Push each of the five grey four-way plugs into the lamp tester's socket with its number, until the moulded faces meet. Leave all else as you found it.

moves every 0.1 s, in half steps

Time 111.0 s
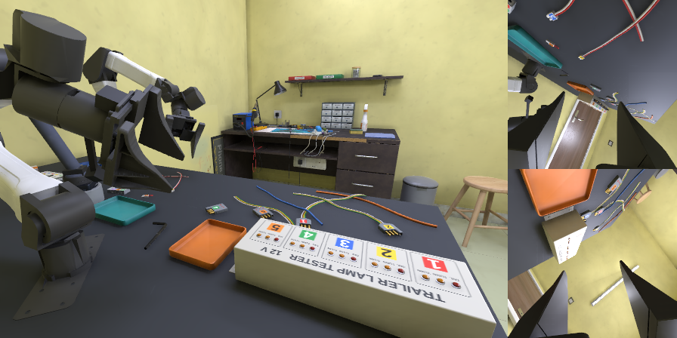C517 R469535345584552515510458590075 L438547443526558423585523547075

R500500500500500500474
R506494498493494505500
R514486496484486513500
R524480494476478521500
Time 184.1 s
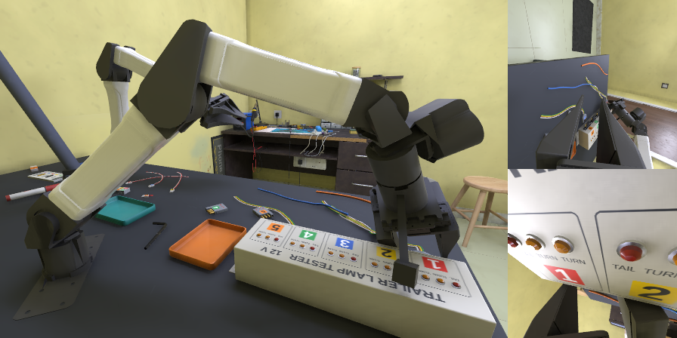C517 R564568332543588520416531544049 L491518440582549470536415461025

R503492503
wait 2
R493470503500500500500
R483446507499500503500
R478438514498502505500
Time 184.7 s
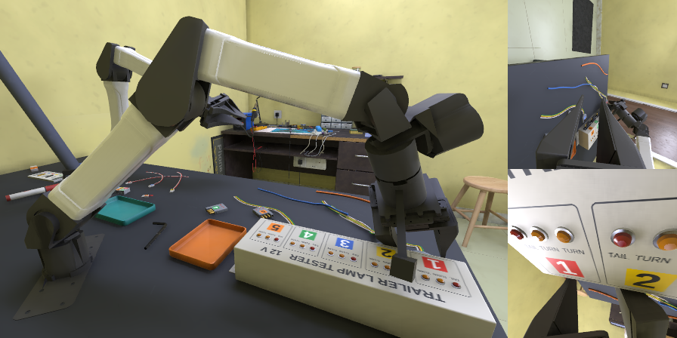C517 R562565333541589520415530544049 L491518440582549470536415461025

R480442524498500505500
R478456529496500506500
R475458528496498506500
R476462525498500505500
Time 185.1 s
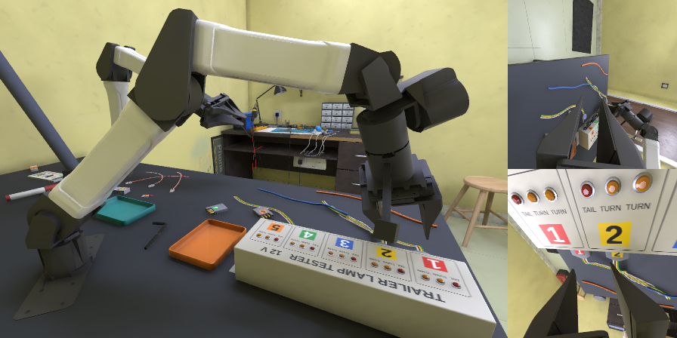C517 R557558337536592518413526543049 L491518440582549470536415461025

R481466521497500503500
R482470519497500503500
R478472520496500506500
R468470527495500509500
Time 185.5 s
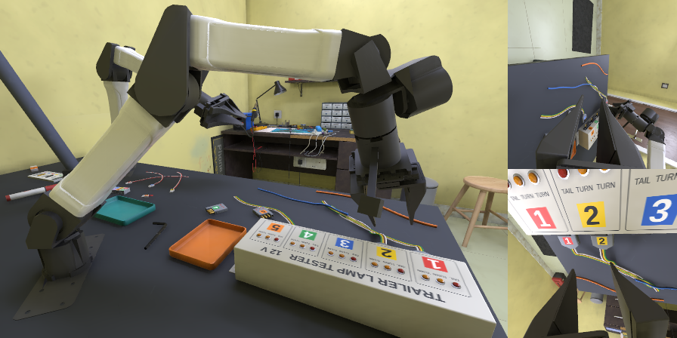C517 R553554341532593516412522543049 L491518440582549470536415461025

R457464536494498511500
R438468548491498515500
R425474554488498518500
R417488550485498521500
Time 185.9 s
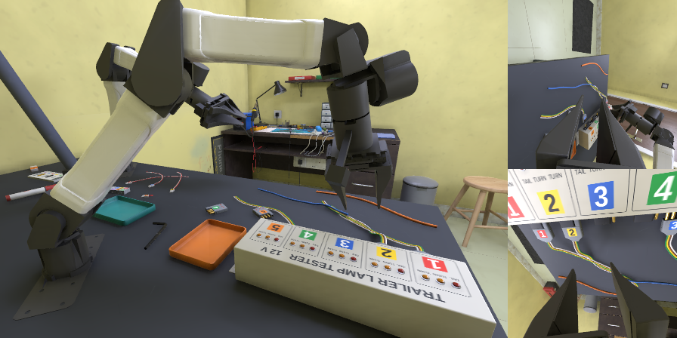C517 R545549348524596513410517541049 L491518440582549470536415461025

R416504542483498522500
R415518534483498522500
R413526530481498521500
R421530523482498519500
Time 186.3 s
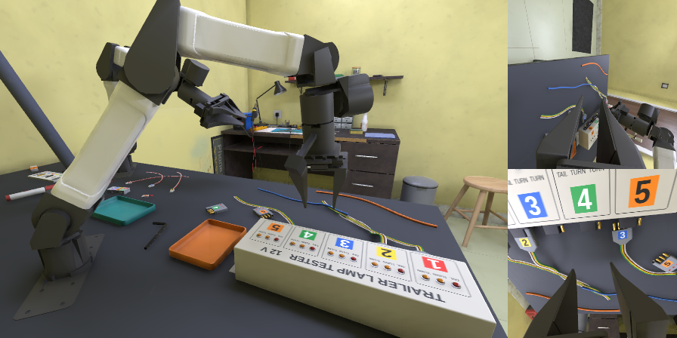C517 R529552357510599502408508538049 L491518440582549470536415461025

R434528517484498513500
R448522511489498509500
R460518508492498506500
R476508506494498502500
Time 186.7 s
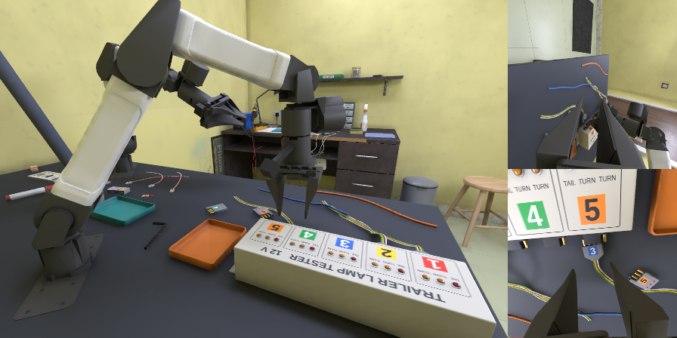C517 R519557359502600495407504536049 L491518440582549470536415461025

hold
hold
hold
R507500497515502489500
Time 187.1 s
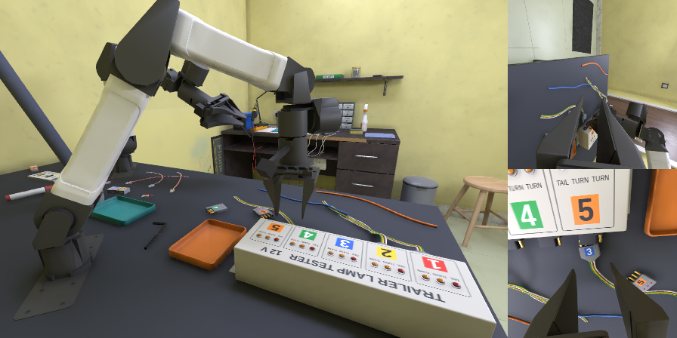C517 R515560359499600492406502535049 L491518440582549470536415461025

R504514490530504483500
R498526486538502482500
R496534484536502483500
R498538490529500486500
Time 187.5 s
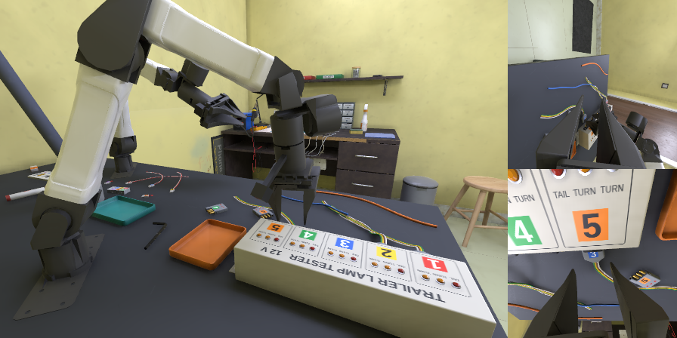C517 R516564357511599513407505537049 L491518440582549470536415461025

R494540496518500492500
R494540502
R492536506503498503500
R494524502
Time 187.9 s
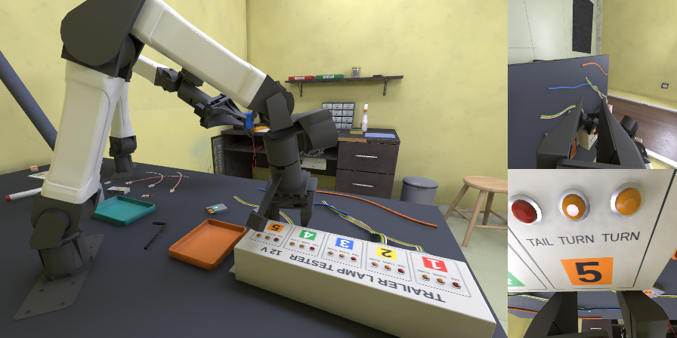C517 R515571358514597521407505538049 L491518440582549470536415461025

hold
hold
R498514501499500503460
R497516503499500503460
R499514503501500502460
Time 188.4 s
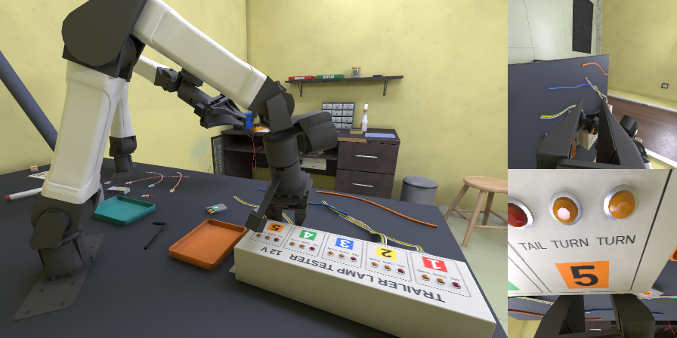C517 R514571358513597521407504538033 L491518440582549470536415461025

hold
R501514502
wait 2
R509492511
R521470515500500500500
R553460506500504500500
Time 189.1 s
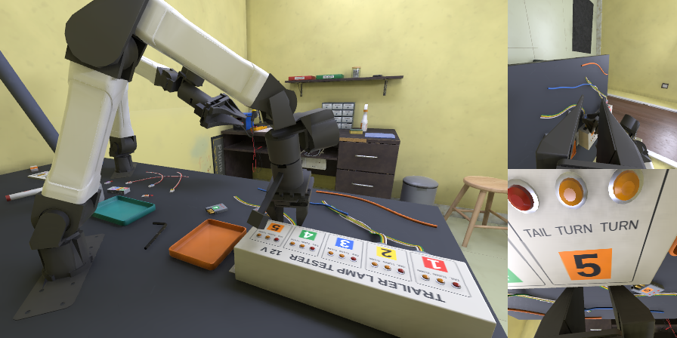C517 R515570358512597521407504538032 L491518440582549470536415461025

R579462492502508499500
R596474481502510499500
R590486466500512500500
R574498464500510500500
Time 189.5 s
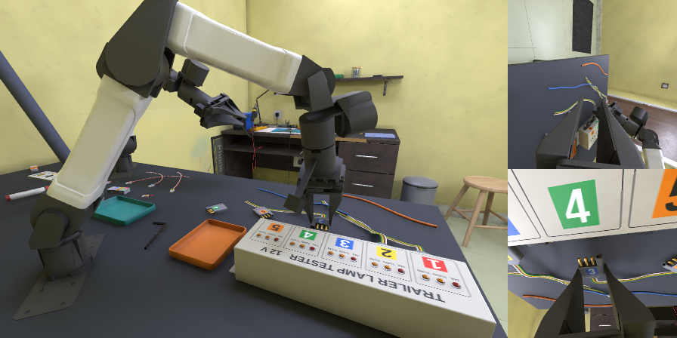C517 R532563356514597520410504543032 L491518440582549470536415461025

R557506469500508500500
R538508471500506500500
R523506473
R511500476501502497500
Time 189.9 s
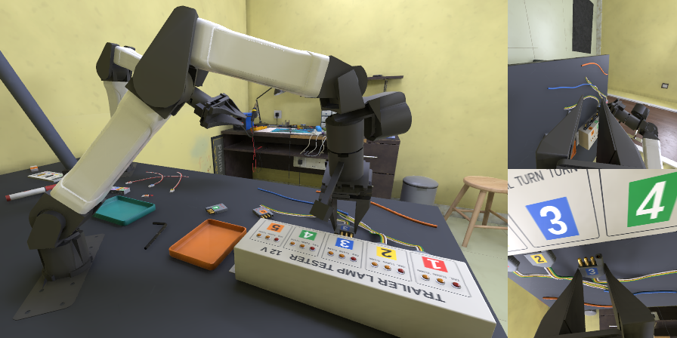C517 R539564351514597520412504547032 L491518440582549470536415461025

R505494481502500495500
R502494488
hold
hold
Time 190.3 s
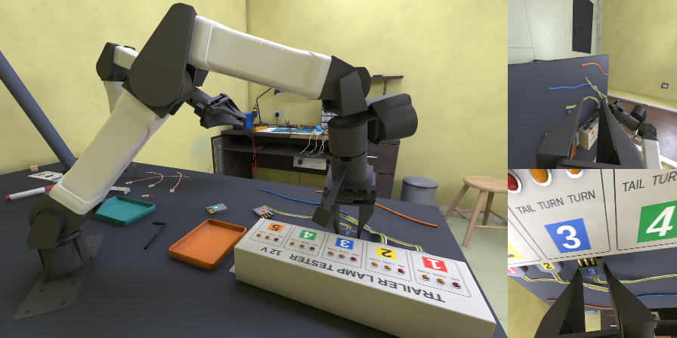C517 R539564348516597520412504547032 L491518440582549470536415461025

hold
R499492494502500499500
R495494487500498500500
R494494485
R497494488
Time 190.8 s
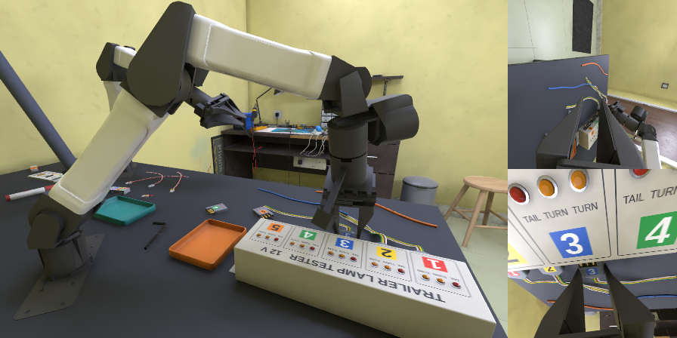C517 R539564346515597520411504546032 L491518440582549470536415461025

hold
hold
R490504482497502503500
R484514478492504508500
R484516477493504509500
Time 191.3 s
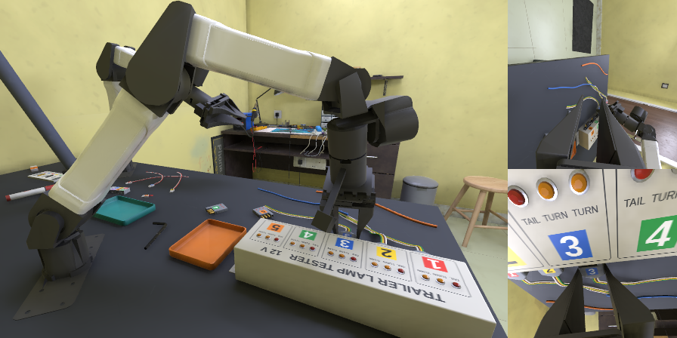C517 R538565346514597520411503546032 L491518440582549470536415461025

R484514478
hold
R483518481493502509500
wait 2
R462516447484510518500
R441516412472516527500
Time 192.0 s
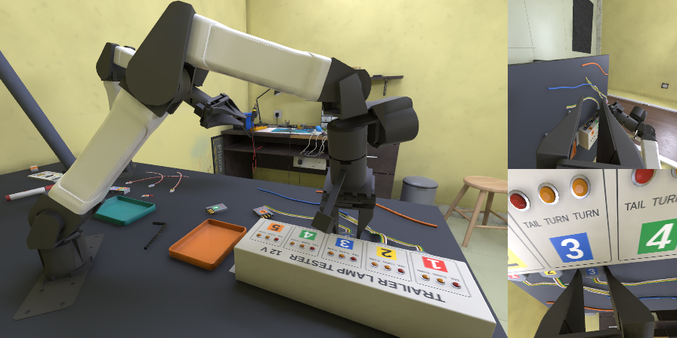C517 R538565345514597519412503547032 L491518440582549470536415461025

R422514383462522533500
R405508353453526542500
R384504325443530550500
R364498302433534557500
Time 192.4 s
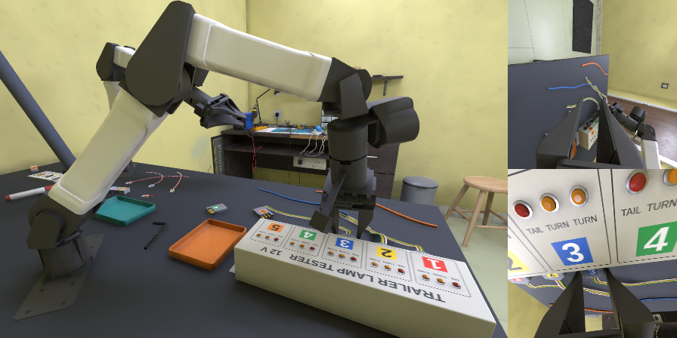C517 R537566344513598517413503549032 L491518440582549470536415461025

R344490275423536565500
R322480250413538576500
R303470225403540585500
R285460204396538592500
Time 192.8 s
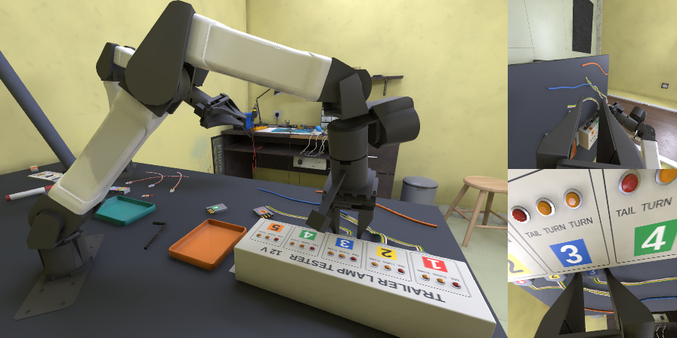C517 R536566342513598515416503554032 L491518440582549470536415461025

R286458202397526594500
R291460202397512596500
R294460205399500595500
R299460205399498595500
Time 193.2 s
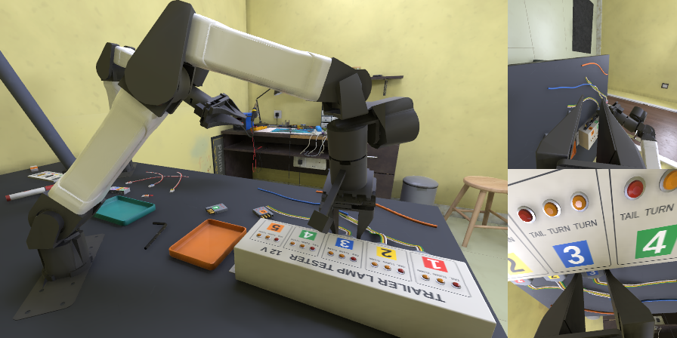C517 R536566342512598515413503550032 L491518440582549470536415461025

R296460204396516592500
R293458203394536588500
R290458205393550587500
R286460206394552588500
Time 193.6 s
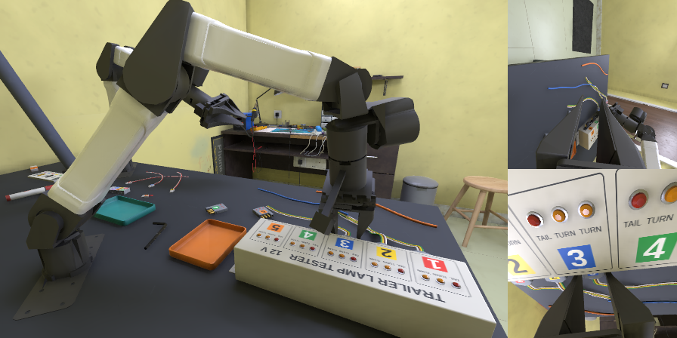C517 R535565341511598515412502548032 L491518440582549470536415461025

R288460210395538590500
R291458208396526592500
R293460208396516592500
R294460205396514592500
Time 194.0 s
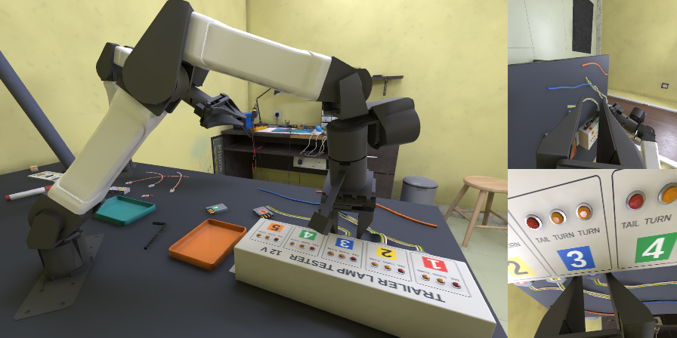C517 R535565341511598515412502548032 L491518440582549470536415461025

R292458204394526593500
R287458204393538591500
R287456204393534591500
R293458208396526592500
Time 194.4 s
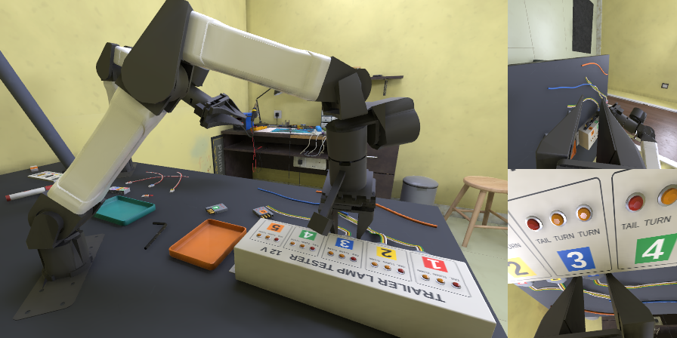C517 R535565341511598515413503550032 L491518440582549470536415461025

R311470230405524584500
R335480255414524574500
R355490281424524563500
R374498310436522553500
R394504338445520545500
R416510368457516536500
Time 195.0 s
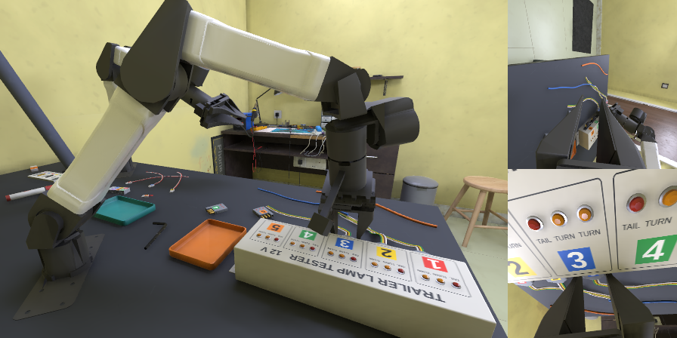C517 R536565342513598516412503548032 L491518440582549470536415461025

R436514401468512527500
R457514434479510518500
R478508468491504508500
R498504501501500502500
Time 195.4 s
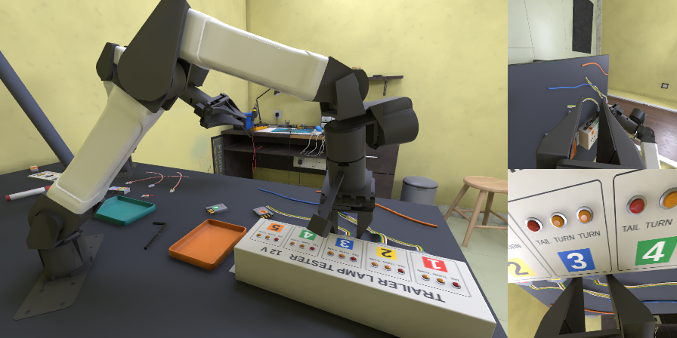C517 R537565343515597518412505547032 L491518440582549470536415461025

R514496533513494495500
R528490555519490488500
R516494532512494493500
R500498504504498500500
R496500502503500501500
R498498505503498501500
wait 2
R498498505503498501517
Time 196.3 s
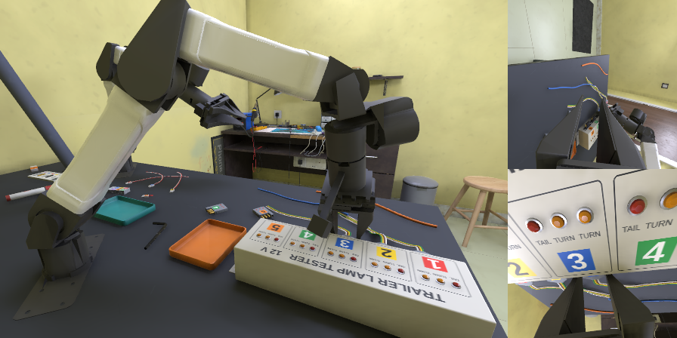C517 R537565343515597519412504547032 L491518440582549470536415461025

hold
hold
hold
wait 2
R499472509502500499500
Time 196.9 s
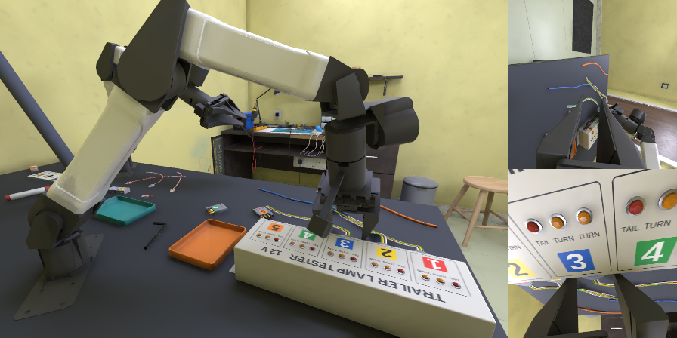C517 R537565343515597519412504547049 L491518440582549470536415461025

R497448519502502499500
R480444545500508500500
R457454573499514498500
R441468590498520496500
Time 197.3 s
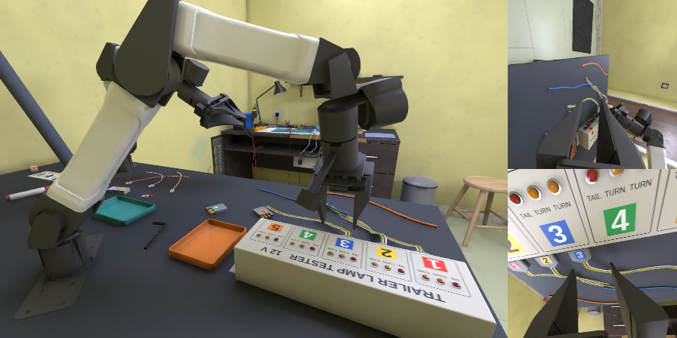C517 R535559348515597518414504550049 L491518440582549470536415461025

R430478591498522496500
R420488582498524496500
R408496574499524498500
R403500569501526497500
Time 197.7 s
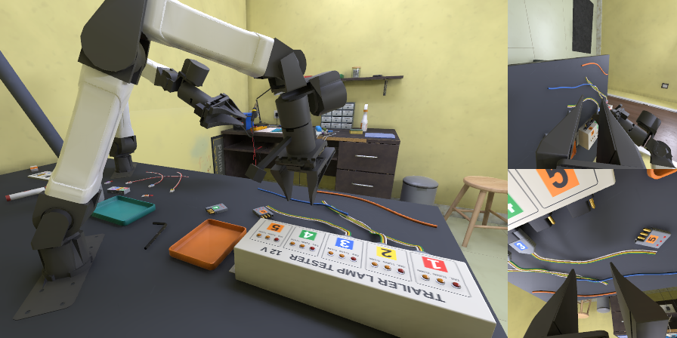C517 R521555365520597515421506562049 L491518440582549470536415461025

R404502567500526496500
R400508562502526495500
R396514557504524494500
R394520547506524493500
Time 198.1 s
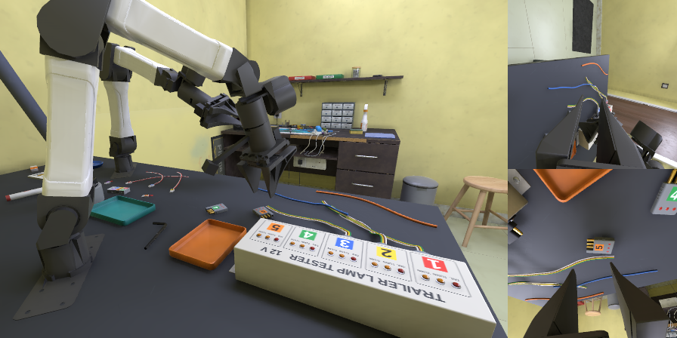C517 R501557379526596514434507575049 L491518440582549470536415461025

R398524537506524493500
R410524528507524495500
R424522519507520495500
R440518512505516496500
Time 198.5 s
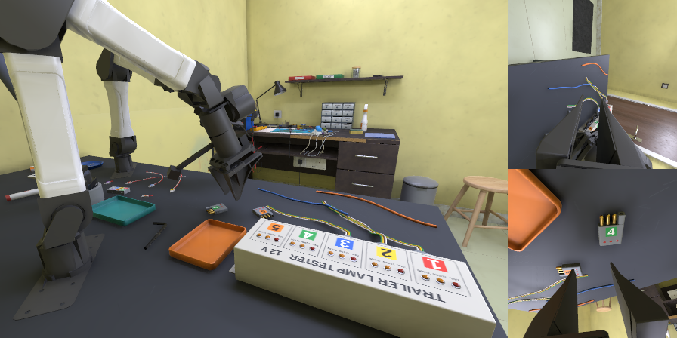C517 R484562385531594514446505584049 L491518440582549470536415461025

R450514506506512498500
R460510504504510498500
R466510501503508497500
R477506501
